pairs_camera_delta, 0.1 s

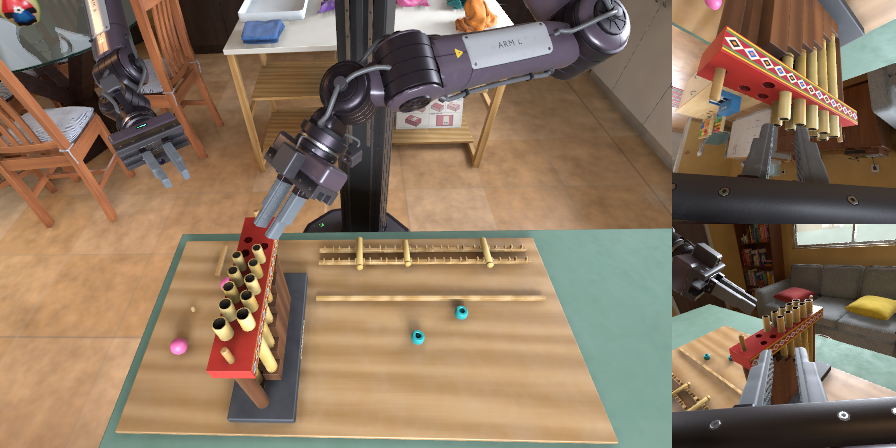R -263 -80 580, 62 68 -40, -79 50 -37, 20. L -95 1 507, -55 81 20, 64 56 -53, 20. Base. Camera 662, -5 -65 -76

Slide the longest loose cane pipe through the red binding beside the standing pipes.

R: position x=+0 y=+0 z=+0 | L: position x=+26 y=-25 z=+18 rotation rx=+4.3 ry=-3.8 rz=-7.1 grip=+5 | base forward=+0 left=+0 turn_left=+0.0
